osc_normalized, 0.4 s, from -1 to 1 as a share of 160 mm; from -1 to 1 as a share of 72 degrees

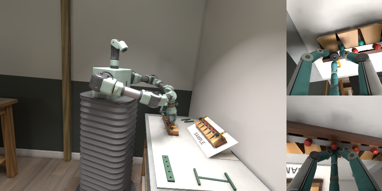R 460 258 61, 13 15 -98, -4 99 15, 0, tips 0 -5 145, 4 4 146, -5 3 146. L 379 409 72, 0 0 -100, 60 -80 0, 32, tips 0 24 147, 21 -12 146, -21 -12 146. Base. Camera 613 -1028 547, -31 93 -21, 94 34 9

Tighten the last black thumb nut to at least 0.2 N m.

[0.000, 0.000, 0.000, 0.000, 0.000, 0.000, 0.41, 0.000, 0.000, 0.000, 0.000, 0.000, 0.000, 0.000, 0.000, 0.000, -0.002, -0.001, 0.001, -0.001, 0.004, 0.708, 0.54, 0.000, 0.000, 0.000, 0.000, 0.000, 0.000, 0.000, 0.000, 0.000, 0.000, 0.000, 0.000]
